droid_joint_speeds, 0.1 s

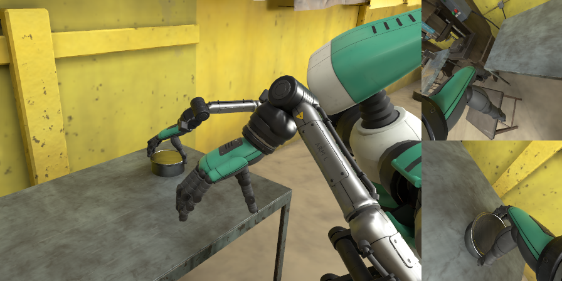R joints 77 75 -48 99 52 -63 44, 662 -446 648, 4 -5 -100, 94 -33 6, 96, tips 14 -18 119, 21 113 119, 4 116 119, -13 112 119, -28 107 100. L joints 116 61 -53 130 76 -102 62, 523 180 847, 0 0 -100, -100 0 0, 96, tips 15 12 123, 21 -106 124, 4 -106 125, -13 -107 122, -28 -104 102. Torso joints 12. Camera 563 713 1185, -4 -93 -37, -100 3 2

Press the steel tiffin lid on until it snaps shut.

[-0.01, -0.01, 0.01, -0.02, 0.04, -0.03, -0.03, 0.00, 0.000, 0.000, 0.000, 0.000, 0.000, 0.000, 0.000, 0.000, 0.000, 0.000, 0.000, 0.000, 0.000, 0.000, 0.000, 0.00, 0.00, 0.00, 0.00, 0.00, 0.00, 0.00, 0.00, 0.000, 0.000, 0.000, 0.000, 0.000, 0.000, 0.000, 0.000, 0.000, 0.000, 0.000, 0.000, 0.000, 0.000, 0.000, 0.000]
